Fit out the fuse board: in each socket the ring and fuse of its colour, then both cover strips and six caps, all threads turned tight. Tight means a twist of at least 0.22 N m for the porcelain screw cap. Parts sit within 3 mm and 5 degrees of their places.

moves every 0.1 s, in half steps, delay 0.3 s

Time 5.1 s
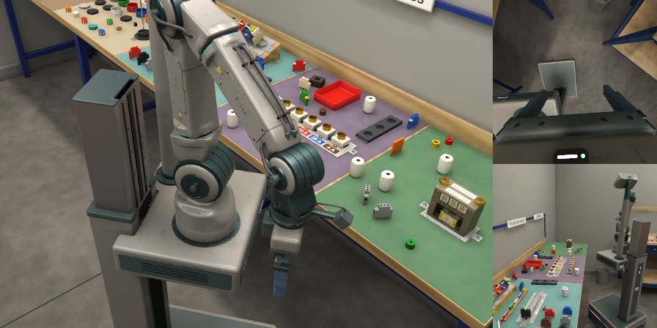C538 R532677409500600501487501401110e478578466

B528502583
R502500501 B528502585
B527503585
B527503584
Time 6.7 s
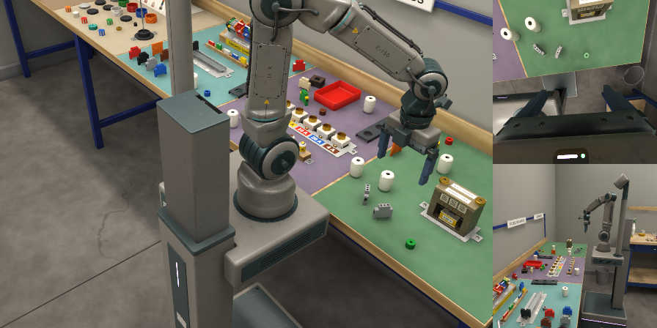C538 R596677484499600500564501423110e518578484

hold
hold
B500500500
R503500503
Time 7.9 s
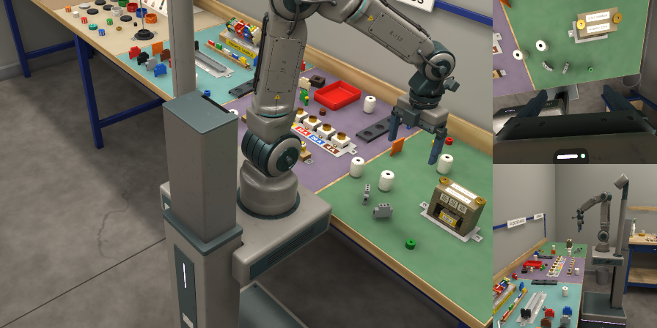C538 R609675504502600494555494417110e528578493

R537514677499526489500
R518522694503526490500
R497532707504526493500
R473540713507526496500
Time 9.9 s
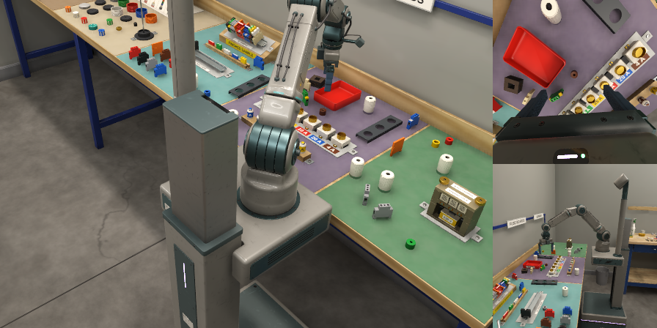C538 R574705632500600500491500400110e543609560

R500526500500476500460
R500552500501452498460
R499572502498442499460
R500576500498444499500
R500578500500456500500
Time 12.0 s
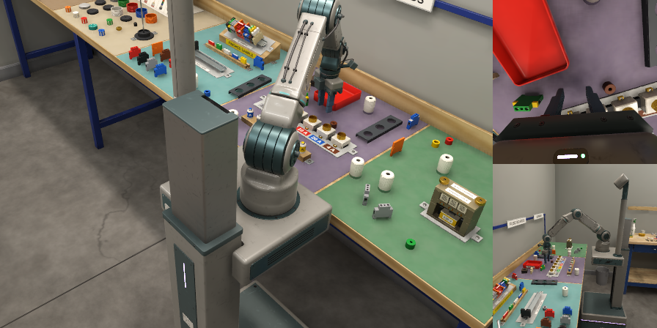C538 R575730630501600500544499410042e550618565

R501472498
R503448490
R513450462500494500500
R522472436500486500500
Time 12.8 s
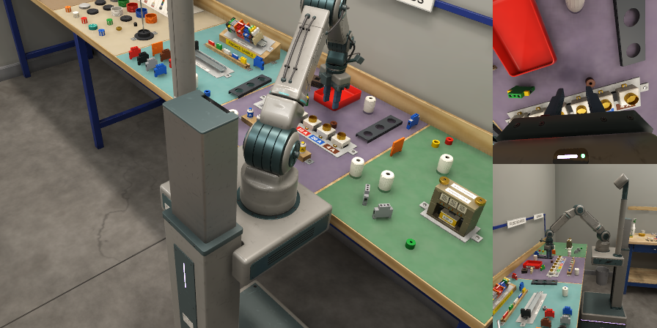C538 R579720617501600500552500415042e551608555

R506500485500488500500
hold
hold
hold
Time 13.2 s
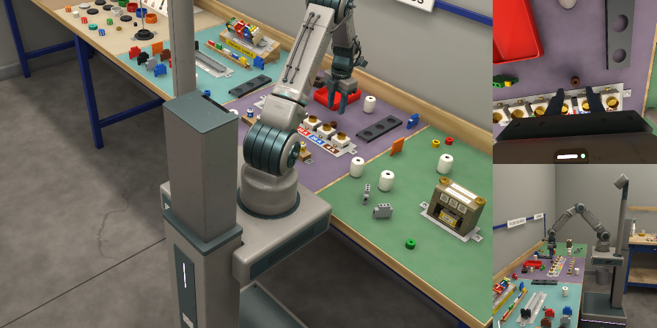C538 R581721612501600500561499421042e553605552

R498526499
R496552499
R496558499
R498548499
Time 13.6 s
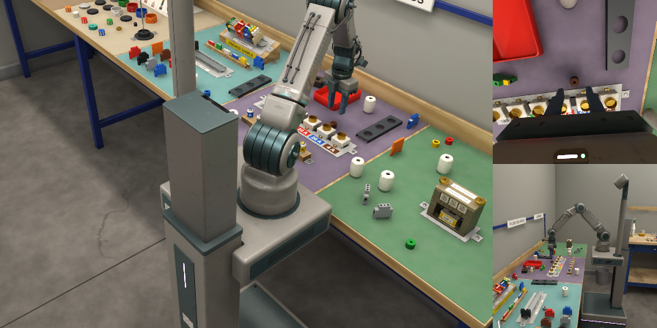C538 R581723612501600500562499421042e554606553

R500536500
R502526501
R500512500
hold
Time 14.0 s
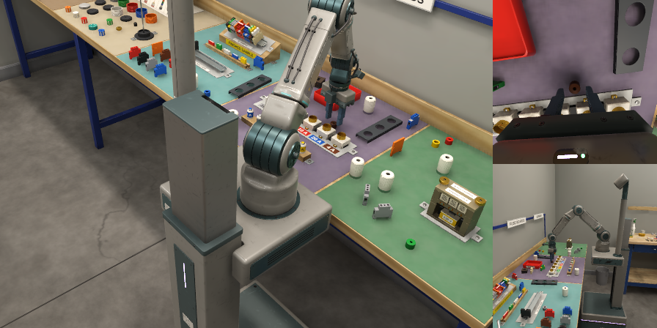C538 R581733612501600499562499421042e556612557

hold
R500500500
R500500500500500500460
R500500500500500500460
R500500500500500500473
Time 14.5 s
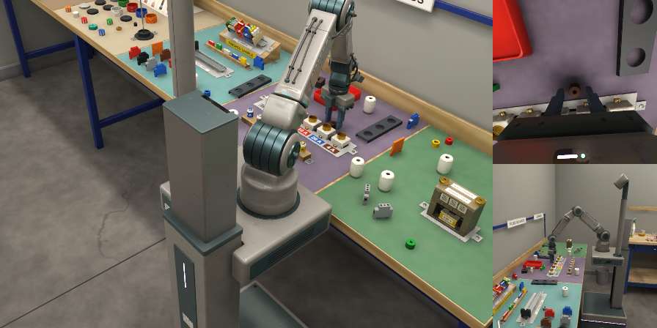C538 R581735612501600499562499421042e556612558

hold
R500496500
R500474500
R501446498
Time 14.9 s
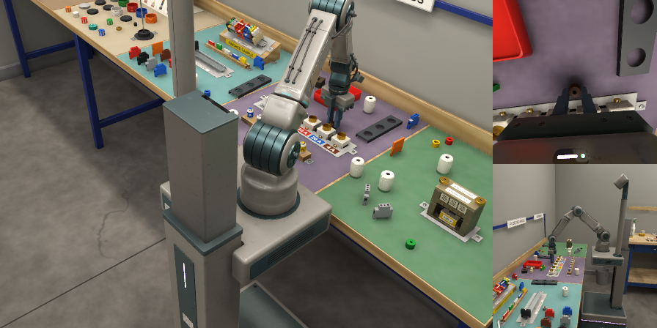C538 R581735612501600499562499421022e556612558

R501420490
R503408476
R506424441
R508452407
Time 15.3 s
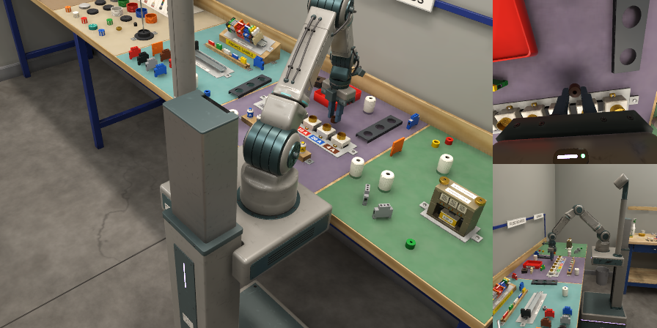C538 R581725612501600500562499421022e554607553

R508486398
R507512409
R505532437
R504538466
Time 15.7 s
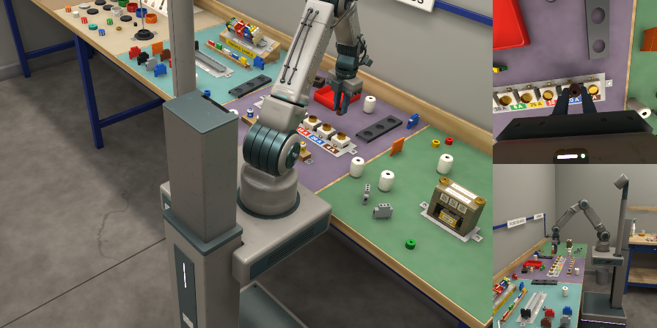C538 R582714595501600500562500421022e551595539

R501536488
R501528496
R501514498
R500504500
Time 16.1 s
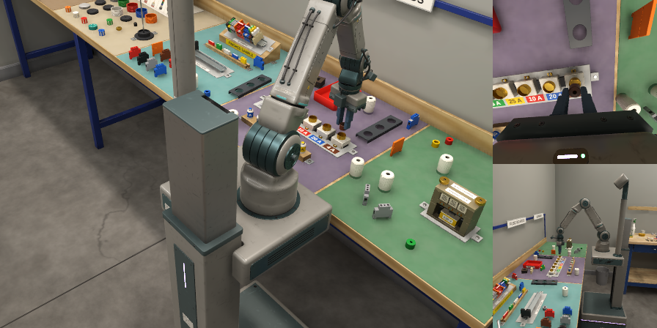C538 R583722586501600499562499421022e553595538

hold
hold
hold
R499502502
R499506502
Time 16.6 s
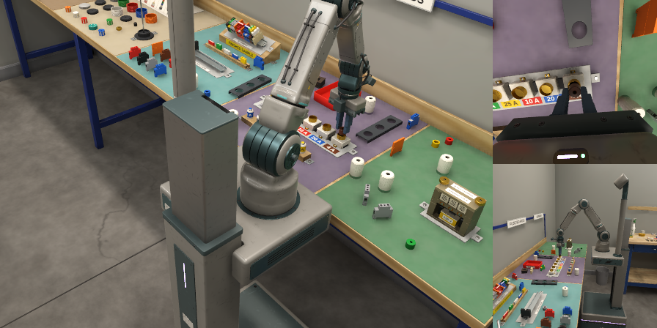C538 R583723586501600499562499421022e554596539

R499508502
R500510500
R500512500
R498512499
R500512500
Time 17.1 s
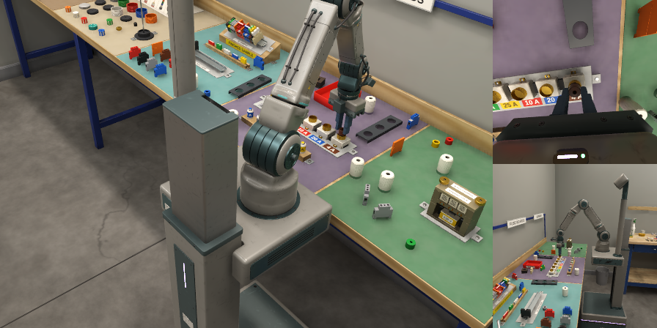C538 R583724586501600499562499421022e554597540

R500510500
R500508500
hold
hold
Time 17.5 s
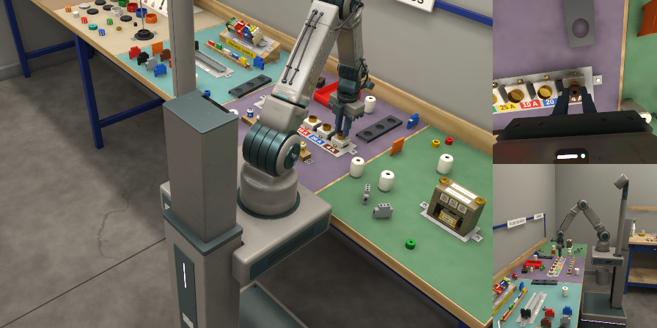C538 R583727586501600499562499421022e555598541

R500500500
hold
hold
hold
R500500500500500500518
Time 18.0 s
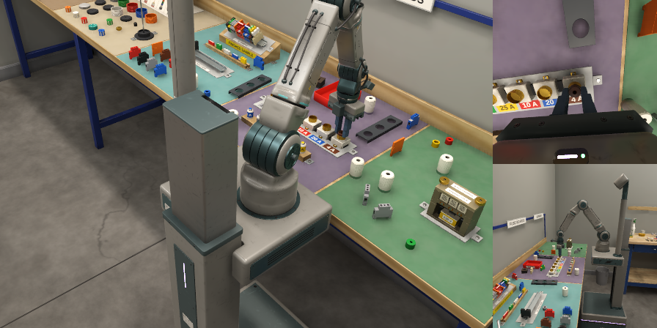C538 R583727586501600499562499421022e555598541

hold
hold
hold
R500498500
R501476496
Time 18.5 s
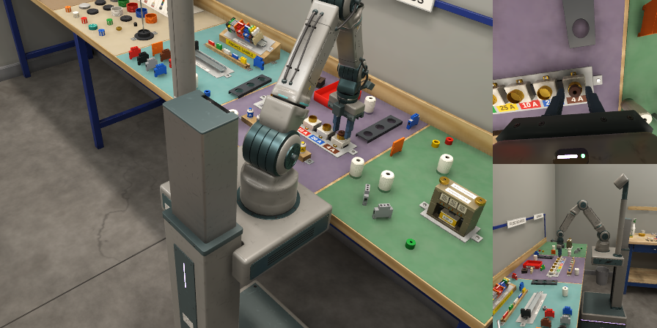C538 R583727586501600499562499421040e555598541

R503452488
R513446454
R524456415
R532474388
R533490376500498500500
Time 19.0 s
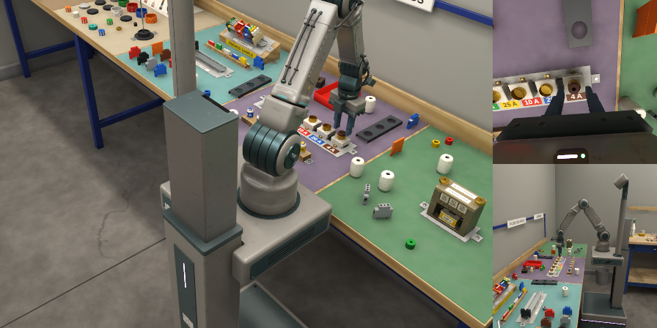C538 R583720584501600500562499421040e553593535

R534498372
R537500371
R537500371
R536502373
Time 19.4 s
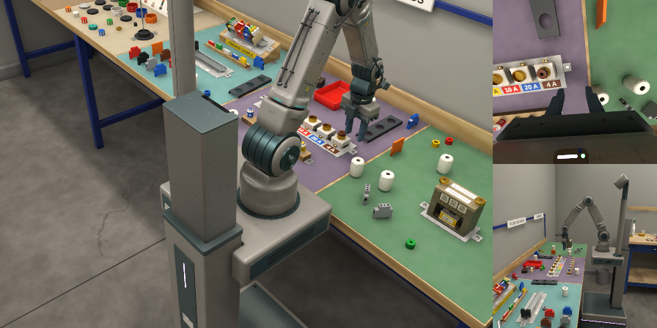C538 R590716560501600500562500422040e552587520

R534500372
R534500372
R534500372498498499500
R535500371
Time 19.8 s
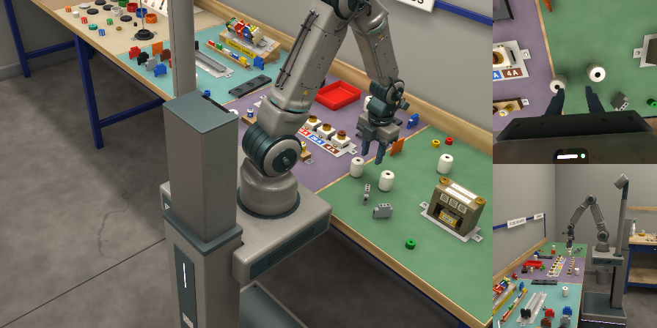C538 R597716533500600500562500422040e554585508

R537500371
R536500373
R532502380
R529504390
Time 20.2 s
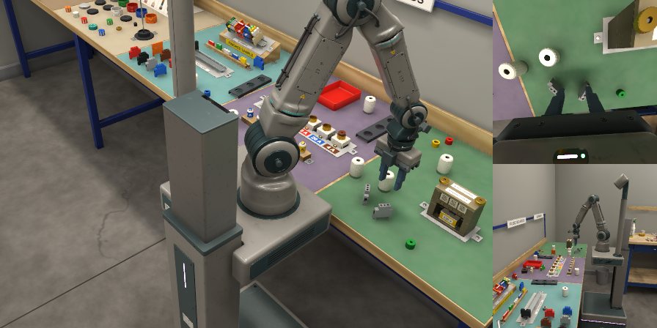C538 R605716506500600500563500422040e556585497

R522510415
R515516440498498499500
R509520469
R503522490
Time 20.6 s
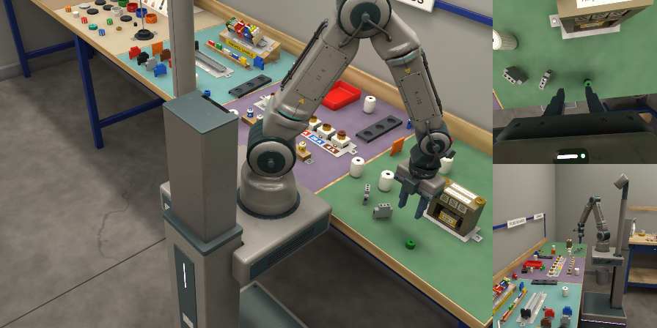C538 R611716481500600500563500422040e561587488

R500514500
R499506502
hold
hold
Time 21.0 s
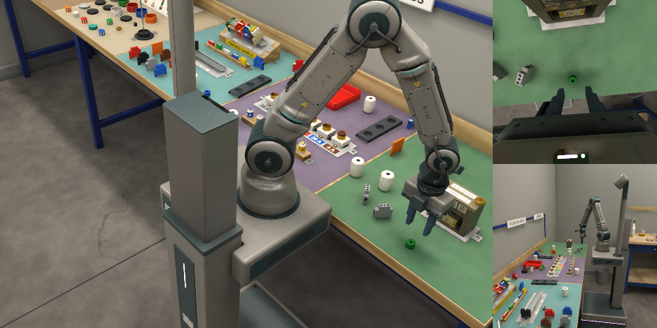C538 R613721475500600500564500423040e565589486

R499514504
R496530507
R496542507
R497544503
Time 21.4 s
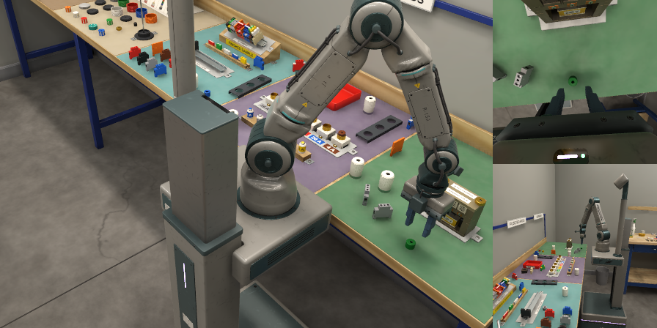C538 R613722476500600500564499423040e566590486

R499540502
R500534500
R500524500
R500518500
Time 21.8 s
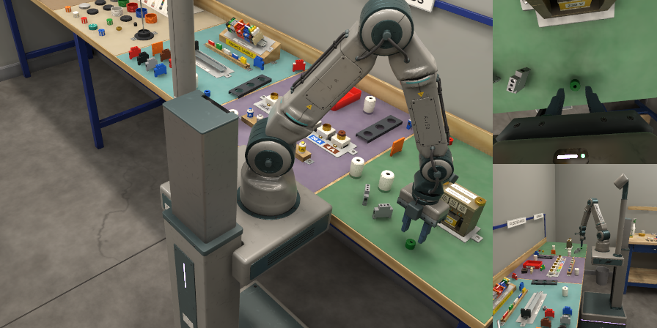C538 R612731477500600500564500423040e573594485

hold
hold
hold
hold
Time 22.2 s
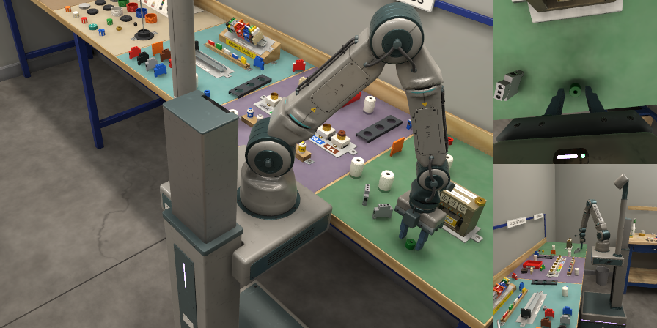C538 R612735477500600500564499423040e577596484

R500500500500502500460
hold
R500500500500500500500
hold
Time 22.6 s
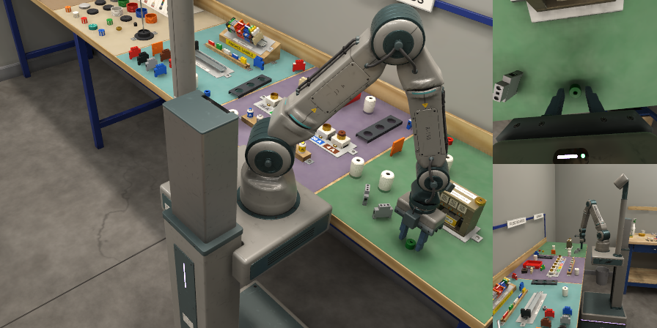C538 R612735477500600500563499422023e577596484

R500496500
R500470500
R498440501
R491414516
R484406535
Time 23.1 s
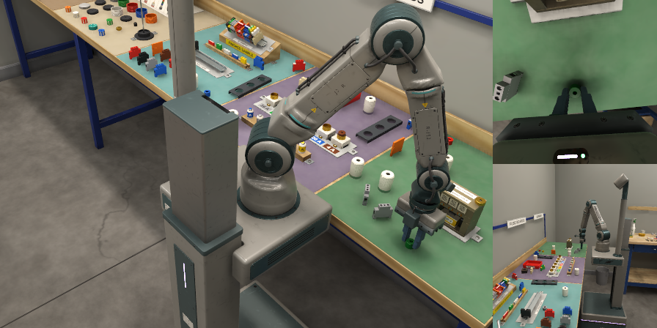C538 R612733477500600500563499422023e575595485

R470428570
R455458601
R450482619
R447494622
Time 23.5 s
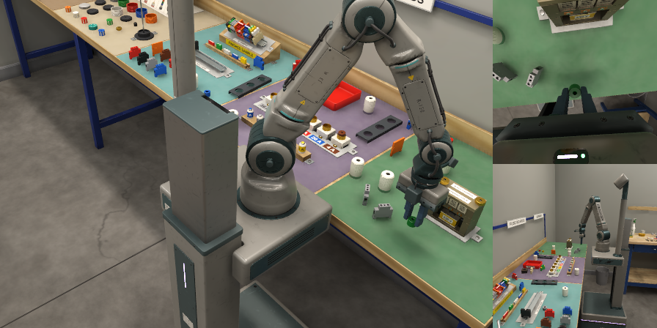C538 R607714487501600499563499422023e558585491

R447500622
R447500622
R447500622
R447500622
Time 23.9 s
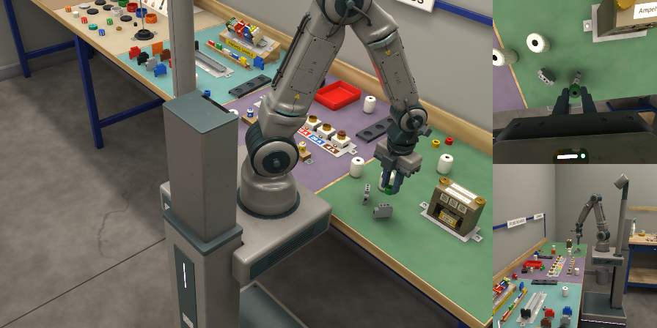C538 R596713513501600499563499422023e548582500

R447500620
R447500622
R447500622503500503500
R445500620
